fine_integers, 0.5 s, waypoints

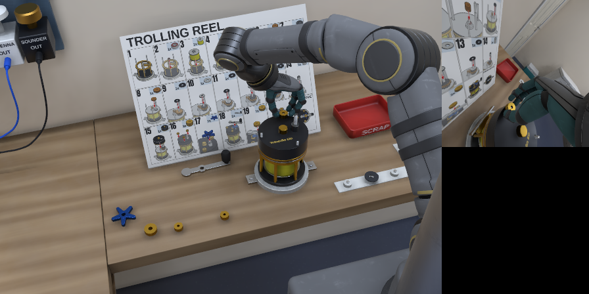R 535 74 963, 1 1 -100, 4 -100 -1, 18, tips 13 24 104, 20 54 105, 6 54 105. Base. Camera -220 350 1658, 70 -13 -70, -23 -97 -6
53489,7424,96334,-31323,-568,-124,1772,1279,2388,10446,2034,5437,10516,556,5404,10539,0,0,0

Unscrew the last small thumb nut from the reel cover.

53328,7500,96158,-30940,5362,31,0,1341,3430,10181,1952,4882,10440,465,4771,10392,5,-11,1
